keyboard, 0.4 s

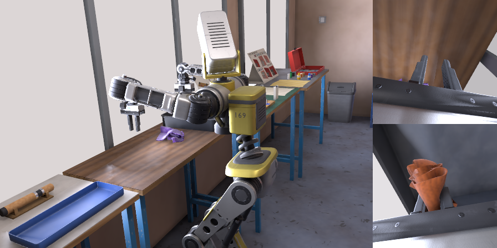R -40 496 2068, 0 100 0, 88 0 -48, 17. L -281 494 1622, 0 100 0, -85 0 52, 30. Base. Camera 614, -2 29 96, 100 7 0

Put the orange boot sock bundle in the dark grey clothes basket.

R> d2 f33 w5 x8
